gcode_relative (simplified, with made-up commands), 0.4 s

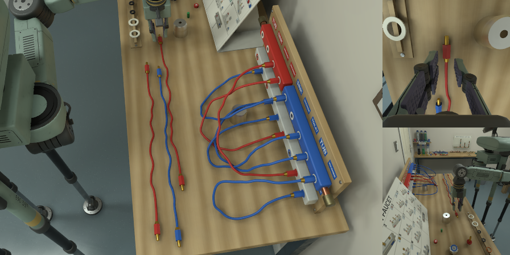R 552 393 58, 0 8 -100, 100 -1 0, 26. Base. Camera 516 -519 935, 8 51 -86, 99 -16 0

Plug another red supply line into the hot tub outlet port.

G91 G1 X0.0 Y0.2 Z-11.5 A0.0 B0.0 C0.3 S25.8
